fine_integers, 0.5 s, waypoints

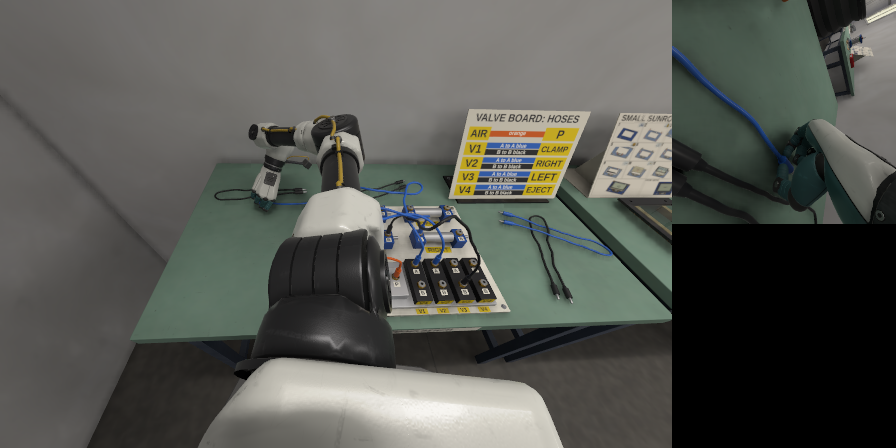R 296 -641 1, 45 -8 -89, -10 99 -14, 2, tips 17 34 106, 18 59 108, 6 43 73, -9 40 65, -21 39 59. Base. Head -85 49. Camera 16 -84 578, 3 -65 -76, -100 -9 4
29649,-64058,116,-1726,26689,-1515,177,1738,3425,10631,1820,5893,10788,584,4313,7318,-950,4022,6515,-2108,3919,5894,0,0,0,-14817,8530

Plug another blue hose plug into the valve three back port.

29742,-64891,1726,-1879,26687,-1391,53,1974,5235,9500,2226,4065,9614,646,4323,6711,-992,4009,5974,-2079,3894,5416,0,-10,2,-14812,8529
